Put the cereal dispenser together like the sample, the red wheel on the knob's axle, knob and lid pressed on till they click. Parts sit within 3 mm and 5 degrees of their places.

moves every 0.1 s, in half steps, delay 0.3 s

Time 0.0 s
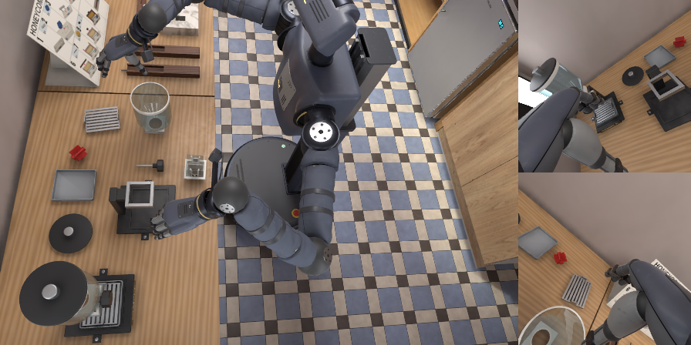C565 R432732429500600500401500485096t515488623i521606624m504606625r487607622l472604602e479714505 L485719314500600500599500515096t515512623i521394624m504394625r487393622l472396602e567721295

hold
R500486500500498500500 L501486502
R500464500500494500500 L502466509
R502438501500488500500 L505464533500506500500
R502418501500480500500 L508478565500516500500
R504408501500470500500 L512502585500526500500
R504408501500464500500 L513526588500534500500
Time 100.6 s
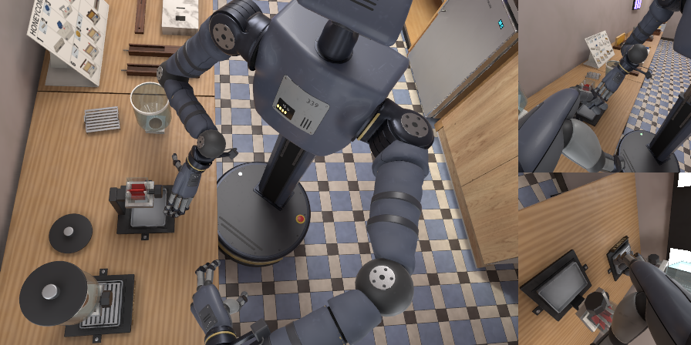C565 R474754350436573524508537407096t515464606i521630607m504630609r487628606l469622587e468730428 L514708277538576552574508434076t515499624i523408625m507408626r490460565l479461559e577651269

R431450521496504480500t500499500i501499501m500499501
R409464533493504473500
R400480547492504470500
R406492562493506469500
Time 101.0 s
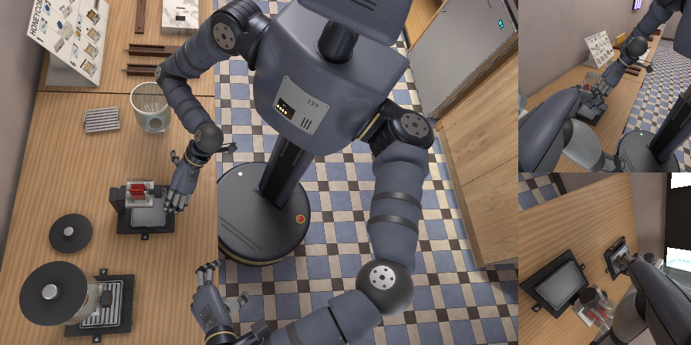C565 R470746351441577523510535407096t515467609i521627609m504628610r487629607l470624585e463725431 L514708277538576552574508434076t515499624i523408625m507408626r490460565l479461559e577651269

R417498573493506469500
R437500577492506472500
R452502577491506474500e523420599
R462506585491506474500e556462586
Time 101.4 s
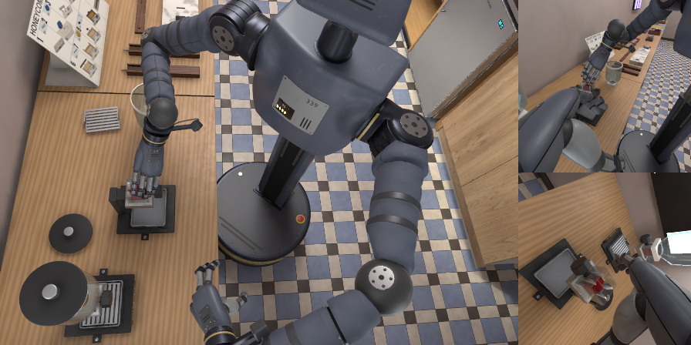C565 R450743362460589521513528405096t515465608i521628609m504628610r487629607l470624585e455706454 L514708277538576552574508434076t515499624i523408625m507408626r490460565l479461559e577652269

R469510597491506474500e584496575
R480510609493508475500
R491510612493510475500
R502510611491512474500
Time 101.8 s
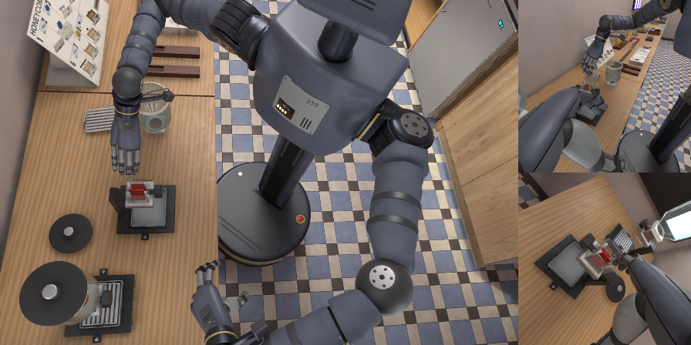C565 R441744379480597515514518403096t515465608i521628609m504628610r487629607l470624585e466696474 L514708277538576552574508434076t515499624i523408625m507408626r490460565l479461559e577652269

R509512609491512474500e601528526
R516514607492510477500e598540508
R521518604492510477500e591544496
R524522593492508479500e572528497
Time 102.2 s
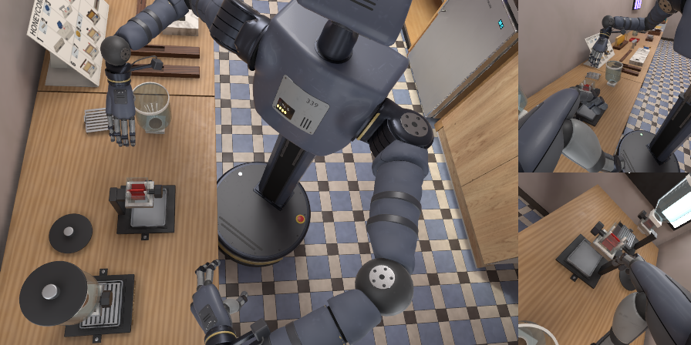C565 R440746403499600508510508401096t515465608i521628609m504628610r487629607l470624585e488700483 L514708277538576552574508434076t515499624i523408625m507408626r490460565l479461559e577652269

R525526578494506484500e554518495
R519528556498502491500e539524487
R512528529499500496500e524526484
R505520510e509514490
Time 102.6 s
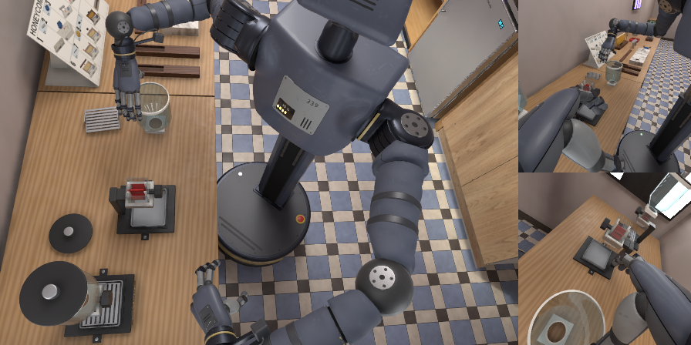C565 R445750423514599501504500400096t515465608i521628609m504628610r487629607l470624585e504707483 L514708277538576552574508434076t515499624i523408625m507408626r490460565l479461559e577652269

R503510503502500499500e503504497
hold
hold
R500500500t500501501i500499501m500499501r500498501l500499502
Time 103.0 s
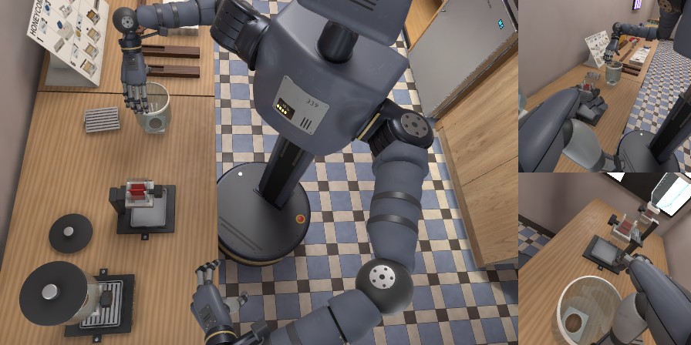C565 R447755429517599500503499400096t515465608i521628609m504628610r487629607l470624585e508710481 L514708277538576552574508433076t515499624i523408625m507408626r490460565l479461559e577651269

R499512498t500503502m500499500r500496503l501497504
R499526498t500508505i499495503m500497501
R501536498t500502502i500497502m500497503
R500536500t500505503i500496502m500499501
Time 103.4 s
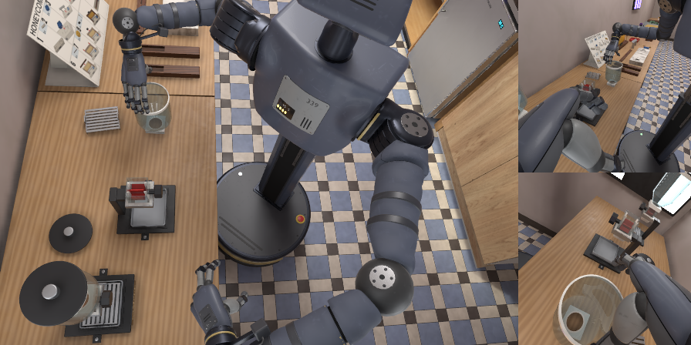C565 R447756429517598500503500400096t515466609i521627610m504627611r487627608l470622587e508710480 L514708277538576552574508434076t515499624i523408625m507408626r490460565l479461559e577652269

R500530500500502500500t500514507i500492504m500496501
R502522501t500500501i500501500m500499500
Rt500505503i500498502m500497502
Rt500499499i500501499m500500501r500495504l501497503
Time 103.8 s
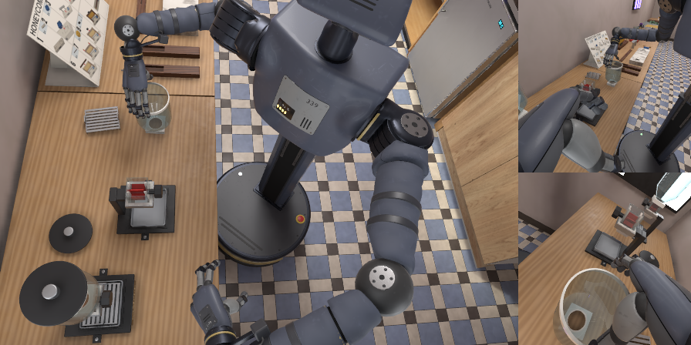C565 R447763429517598500503500400096t515475614i521621613m504624612r487625609l471620590e508712479 L514708277538576552574508434076t515499624i523408625m507408626r490460565l479461559e577652269

Rt500494497i500502499m500501501r501500500l500501499
Rt500492496m500502500r500501499
Rt500497499i500499502m500497503r500496503l500495504
R500500500t500507505i500489508m500488509r500488508l501489510
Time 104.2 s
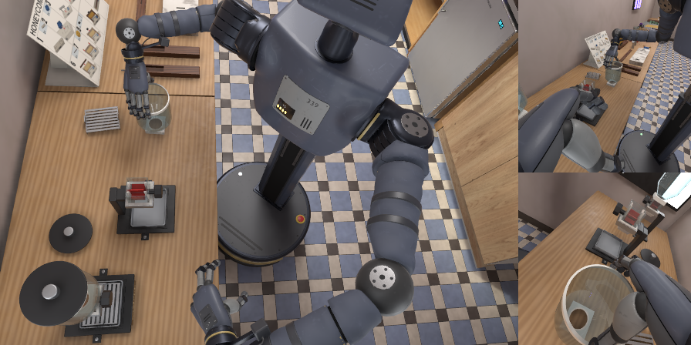C565 R447764429517598500502500400096t515473614i521621613m504623614r488622612l471618591e508713478 L514708277538576552574508433076t515499624i523408625m507408626r490460565l479461559e577652269

Rt500512507i500488508m500488508r500488508l501489509
Rt500511506i500495504m500492505r500495503l500496504
Rt500502502i500497501m500499500r500495503l500496502
Rt500503501i499491504m500497500
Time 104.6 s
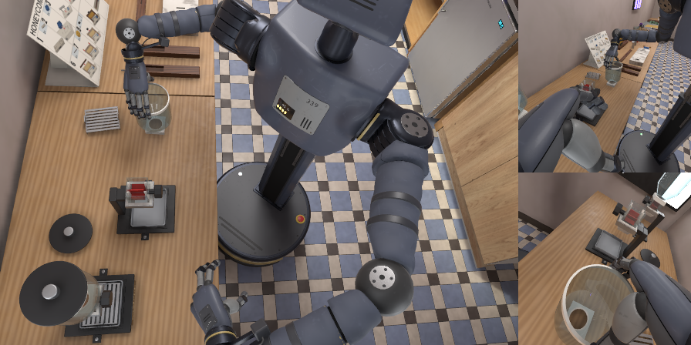C565 R447764429517598500502500400096t515474616i521617618m504615621r488614617l472610598e508713478 L514708277538576552574508434076t515499624i523408625m507408626r490460565l479461559e577652269

Rt501514505i499484506m500492501
Rt501528508i499479507m500489502
Rt501528508i499480506
Rt500533507i499476507m500487503r500495502l499500500
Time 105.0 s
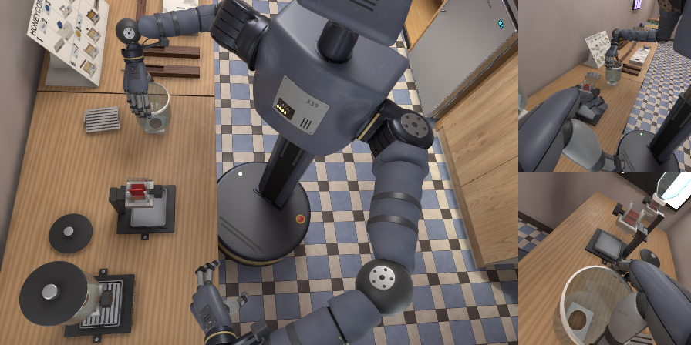C565 R447765429517598500502500400096t515476617i521616619m504613621r488610620l473603603e508713478 L514708277538576552574508434076t515499624i523408625m507408626r490460565l479461559e577652269

Rr500494502
hold
Rt498530506i499474508m501485503r501494502
hold
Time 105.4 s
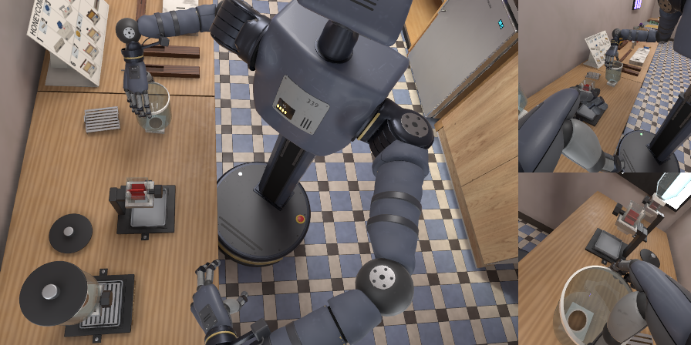C565 R447764429517598500502500400096t517479619i521616619m503613622r487609621l472601604e508713478 L514708277538576552574508433076t515499624i523408625m507408626r490460565l479461559e577652269

Rt496529506r501493502
hold
R501500498t495527506i499474508
R501486498t495526506i499476508m501486503
R500470500t496524505i499478507m501487503
R500462500t496522505i499479507m502488502r501494502
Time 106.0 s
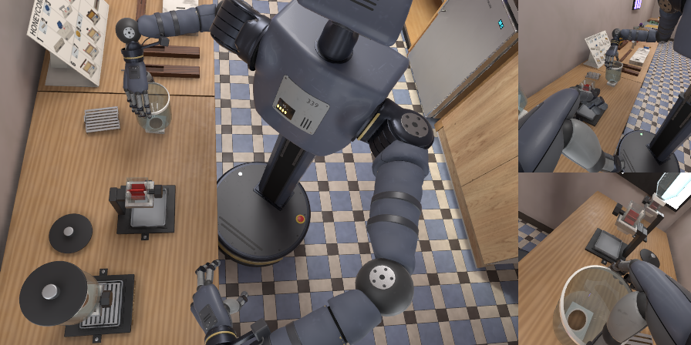C565 R447764429517598500502500400096t516479619i521616619m504613622r487609621l472601604e508713478 L514708277538576552574508433076t515499624i523408625m507408626r490460565l479461559e577652269

R502466501t497519504i499480506
R502480501t496517504i499481506m501489502
R500492500t496515503
Rt496516504i498479507m501488502r501493502
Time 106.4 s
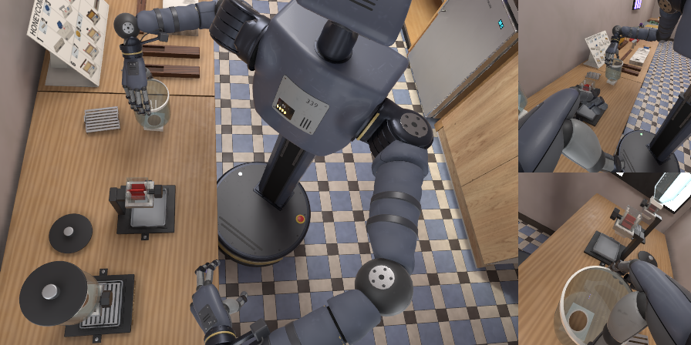C565 R447758429517598500502500400096t515479619i522616619m504613623r487609621l472601604e508711480 L514708277538576552574508434076t515499624i523408625m507408626r490460565l479461559e577652269

Rt497518504i498478507
R501494498t497520504m501487502
R502476494t497520505i498478507r501493502
R502452488i498477507
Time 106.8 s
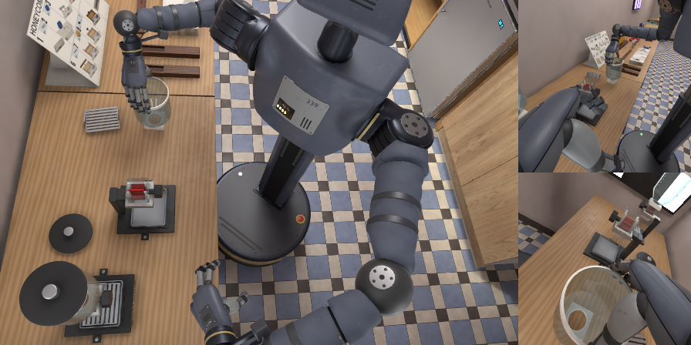C565 R447757429517598500502500400096t515479619i522616619m504613623r487609621l472601604e508711480 L514708277538576552574508434076t515499624i523408625m507408626r490460565l479461559e577651269

R502426471498498499500t497521505r501492502
R504412453498498501500
R505410435497498503500
R505416422497498503500
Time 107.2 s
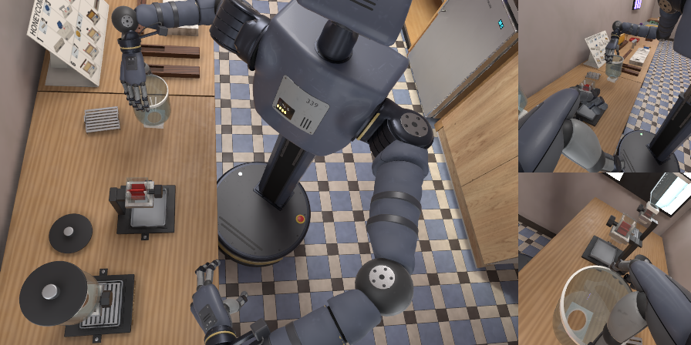C565 R447748426517598500503499400096t515479619i522616619m504613623r487609621l472602604e506709481 L514708277538576552574508433076t515499624i523408625m507408626r490460565l479461559e577652269

R507424414498498501500t497520505
R506430412498498501500
R507434408495498503500
R505436406495498503500
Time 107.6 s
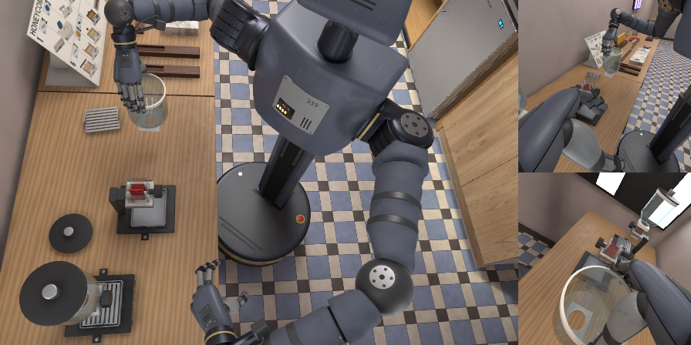C565 R448730410515599499504498400096t515479619i522616619m504613623r487609621l472602604e495707481 L514708277538576552574508433076t515499624i523408625m507408626r490460565l479461559e577652269

R508438404496498501500
R506442404496498501500
R507444402495498503500
R505446399495498503500t497519504m501488502
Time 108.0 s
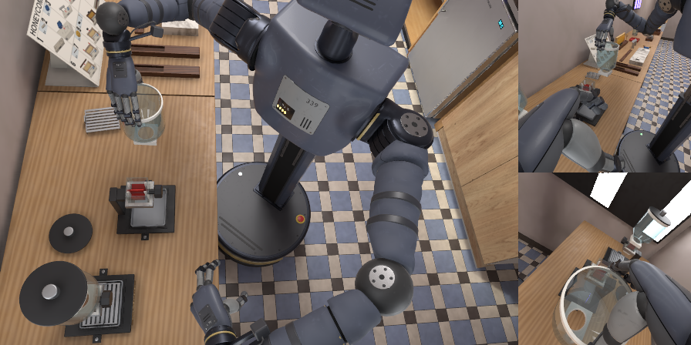C565 R449716390514599497506496400096t515478619i522616619m504613623r487608621l472602604e476703476 L514708277538576552574508433076t515499624i523408625m507408626r490460565l479461559e577651269

R506450395495498503500e397398461
R506458397495498503500e404370457
R507476406
R505492422498500501500t497520505i498475508m501487503
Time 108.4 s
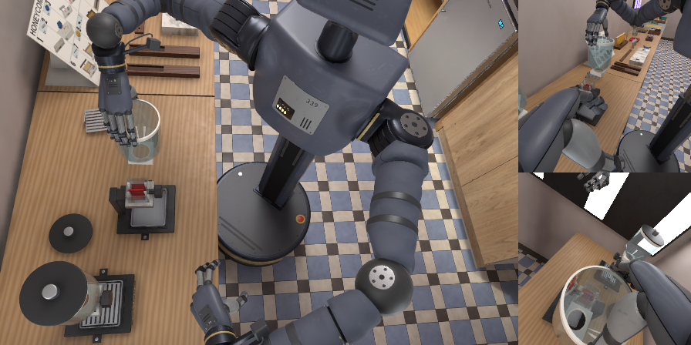C565 R451705369512599495508494401096t515479619i522616619m504613623r487609621l472602604e454687468 L514708277538576552574508433076t515499624i523408625m507408626r490460565l479461559e577651269

R500510450t497521505
R499520475r502492502
R498516491496500501500t497520505i498477507m501488502
Rt497518505i498478507r502493502
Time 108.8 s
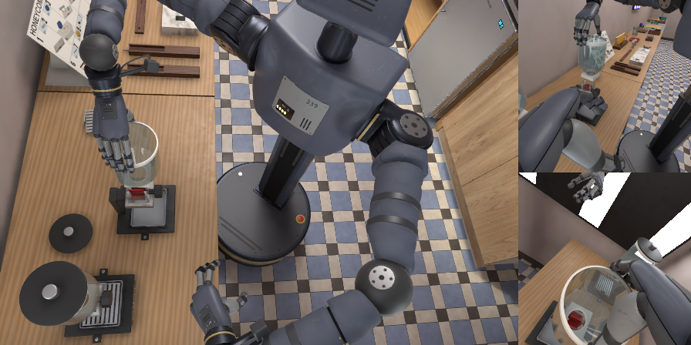C565 R452703352511599495509494401096t515479619i522616619m504613623r487608621l472602604e441658459 L514708277538576552574508433076t515499624i523408625m507408626r490460565l479461559e577652269

Rt496515504i498479507m501489502
Rt496514503i498480506m501490501
Rt496512503i498481506m501491501r501494501
R501500498t497511503i498482506
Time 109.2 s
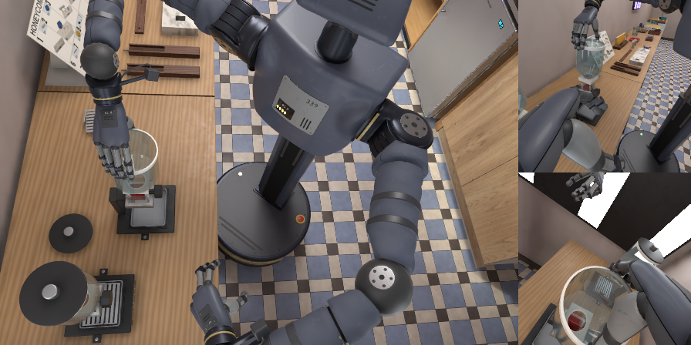C565 R452706351511599493509492401096t515478618i522616620m504612623r488608622l472602604e441657458 L514708277538576552574508433076t515499624i523408625m507408626r490460565l479461559e577652269

R501504498499502502500t497514504i498479507m501490502
R501510498t497518505i498478507m501489502
R502512501i498477507
R500514500t497517505i498478507m501490502
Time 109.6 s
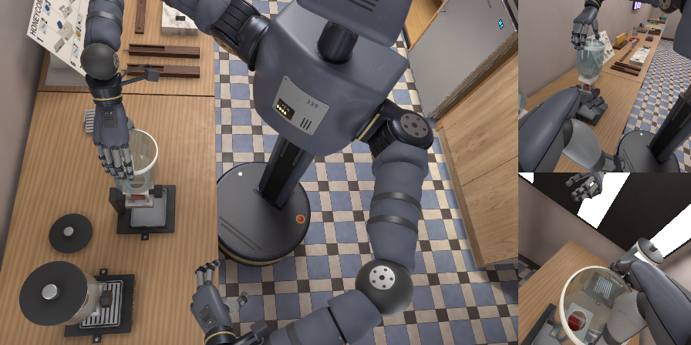C565 R452706351510599493509492401096t515478618i522615619m504612623r488608621l472602604e441656458 L514708277538576552574508434076t515499624i523408625m507408626r490460565l479461559e577652269

R500514500t497516504i498479506
R499506498
R495500494t497514504i498481506m501491502
R494498492i498480506
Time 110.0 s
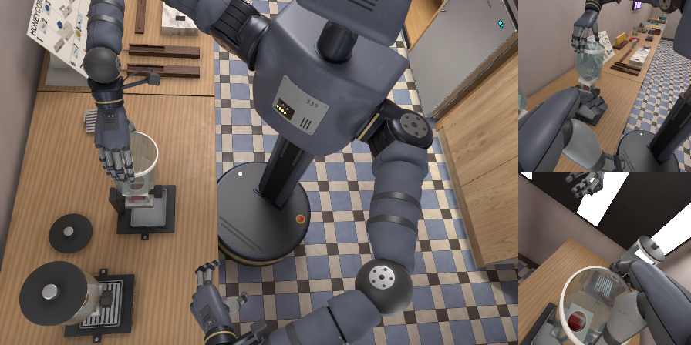C565 R452709351510599493508492401096t515477618i522615620m504612623r488608621l472602604e440656457 L514708277538576552574508434076t515499624i523408625m507408626r490460565l479461559e577652269

R494498492t497515504i498479507m501490502
R491500489505500497500
R488502486509500492500
R484502483509500490500i497480506
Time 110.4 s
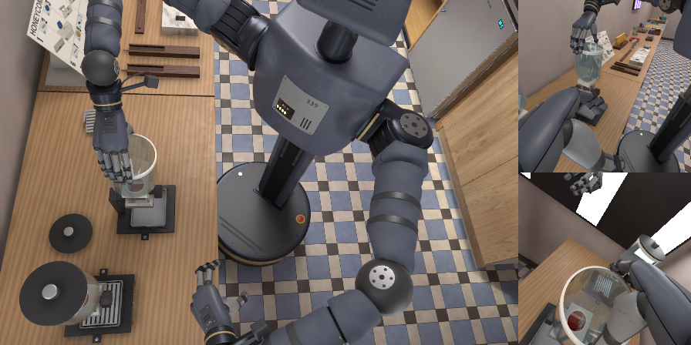C565 R451710349510599493508492401096t515478618i522615620m504612623r488608621l472602604e440652455 L514708277538576552574508433076t515499624i523408625m507408626r490460565l479461559e577652269

R487502481509500492500t497513503m501491501
R495504490506500495500
R500506500
R503506505t497517505i498478507m501490502r502494502
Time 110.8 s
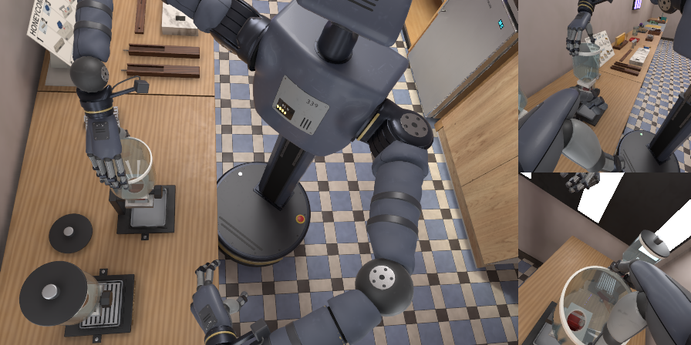C565 R448710346516599500508498400096t515478618i521615620m504612623r487608621l472602604e437643447 L514708277538576552574508433076t515499624i523408625m507408626r490460565l479461559e577652269

R505506506t497521505i498475507m501488502r502493502
R503508503t497523506r502492502
R502510501t497522506
Rt497521505
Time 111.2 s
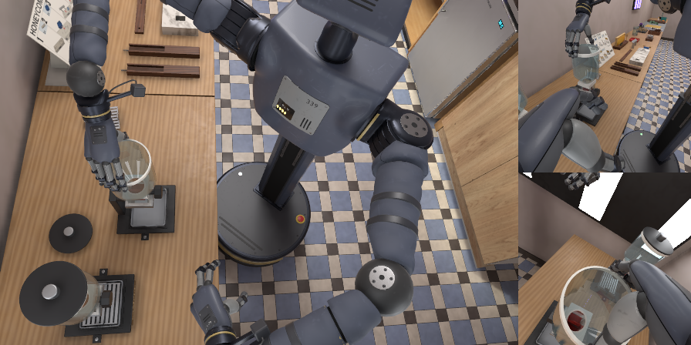C565 R448712347517599500508499400096t515478618i521615620m504612623r488608621l472602604e437643446 L514708277538576552574508433076t515499624i523408625m507408626r490460565l479461559e577652269

Rt497520505i498477507m501489502
Rt497518505i498478507m501490502r502493502
R500500500t497517504
R500500500t497516504i498479507
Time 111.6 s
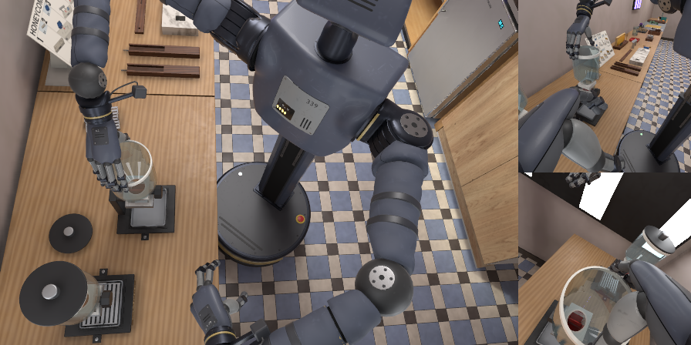C565 R448713347517599500508499400096t515478618i521615620m504612623r488608621l472602604e437643446 L514708277538576552574508434076t515499624i523408625m507408626r490460565l479461559e577652269

R500502500t502512503i498484505m501493501r501495501
Rt499503501i499494502m500497500r500498501l500501500
Rt499499499i500500499m500501500r500501500
Rt498497498i500501499m500502499r500502499l500501499
Rt498497498i500503499m500503498r500503498l500503499
Rt499496498i500504498m500504497r500504497l500504498
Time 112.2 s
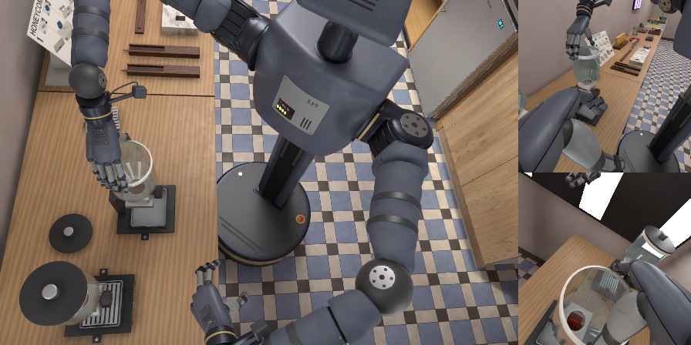C565 R448714346517599500508499400096t517477618i521616619m504613622r487609621l472602604e437643446 L514708277538576552574508433076t515499624i523408625m507408626r490460565l479461559e577652269

Rt499492493i500509492m500511491r501511492l499517487
Rt498492492i499509491m500512490r500515489
Rt500495494i499506494r500512491
Rt501499498i500502498m500503497r500507494l499505495
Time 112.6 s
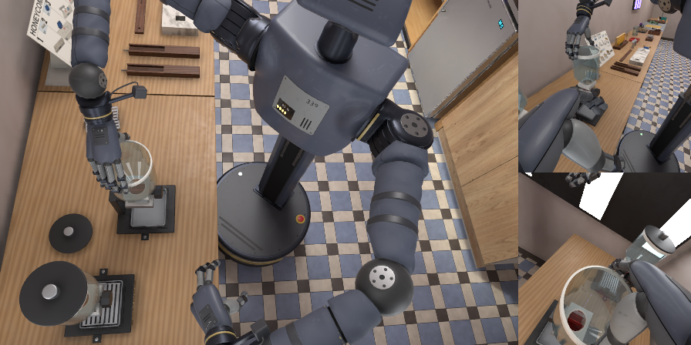C565 R448714347517599500508499400096t515472615i522620617m504617620r487613619l472606601e437643446 L514708277538576552574508434076t515499624i523408625m507408626r490460565l479461559e577652269

R502496501i500499500r500503497l499504495
R500486500l499504496
R500474500
R500464500
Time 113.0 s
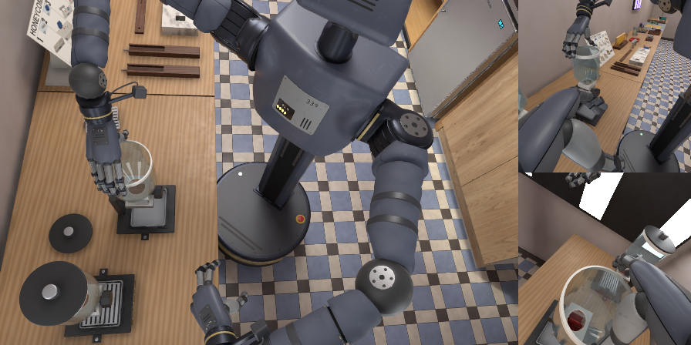C565 R448714346517599500508499400096t515466608i521628609m504628611r488627608l471620590e437643446 L514708277538576552574508434076t515499624i523408625m507408626r490460565l479461559e577652269

R502460501
R502468501
R500478500
R500488500
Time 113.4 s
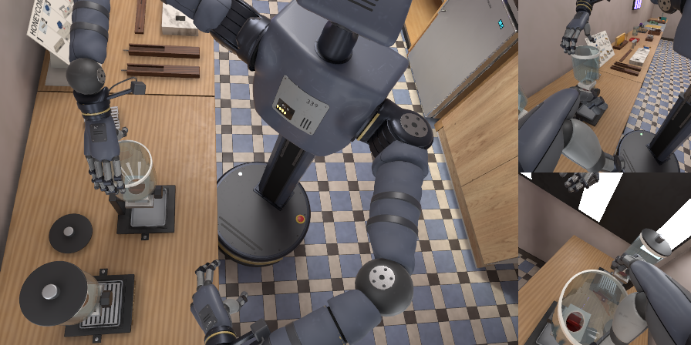C565 R448708346517599500508499400096t515466608i521627609m504627611r487628607l470622587e438642448 L514708277538576552574508434076t515499624i523408625m507408626r490460565l479461559e577652269

hold
hold
hold
Rt500501501i500499501
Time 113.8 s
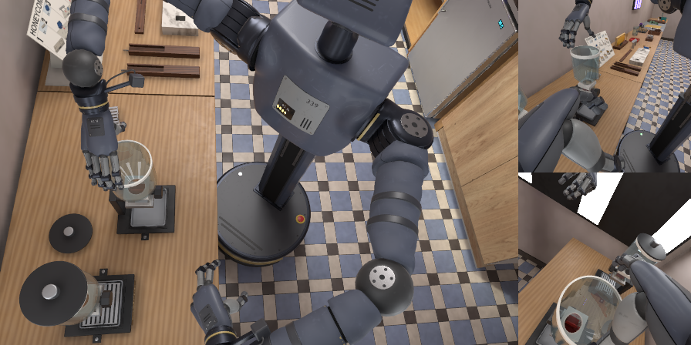C565 R448704346517599500508499400096t515466608i521627609m504627611r487628607l470622587e438642448 L514708277538576552574508434076t515499624i523408625m507408626r490460565l479461559e577652269

Rt500505505i501495506m500497503r500491505l500499501
Rt502511509i502487511m501490508r500455508l501479515
Rt502516511i503485511m502484511r501422485l505442515
Rt501516510i502485509m502483511r502429462l508424485
Rt501511506i501490505r503462454l507443456
Rt500505502l503478459
